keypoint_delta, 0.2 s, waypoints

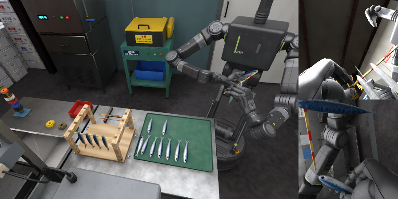R 504 605 810, 90 -32 30, 44 67 -60, 8, tips 16 30 124, 15 60 126, 6 45 62, -10 43 56, -22 42 51. L 350 546 625, -49 17 85, -4 97 -22, 0, tips 16 -39 124, 22 -54 125, 4 -51 125, -12 -48 122, -28 -49 109. Base. Camera 876, -4 68 73, 100 7 0

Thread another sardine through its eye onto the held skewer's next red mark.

R501491489503503495497492504t500511497i502490497m500500500r500500500l500500500 L500500500500500499500500499t500486495i499507497m500505497r500502499l500500500 B500500500
